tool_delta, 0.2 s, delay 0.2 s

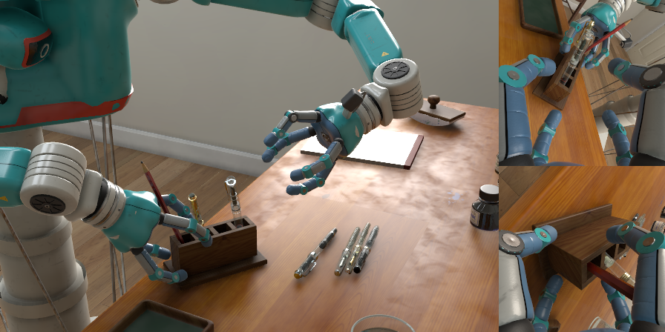R -104 509 794, 65 68 34, 75 -52 -41, 67, tips 0 -41 123, 40 0 123, 0 40 123, -40 0 123. L 38 421 866, -83 36 -44, -36 -93 -8, 71, tips 0 42 123, 42 0 123, 0 -42 123, -42 0 123. Camera 555, -1 44 90, 100 2 0

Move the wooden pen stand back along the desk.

R496492416500500500504t500497500i502500500m500502500r498500500 L499504505539506443501t500500500i500500500m500500500r500500500
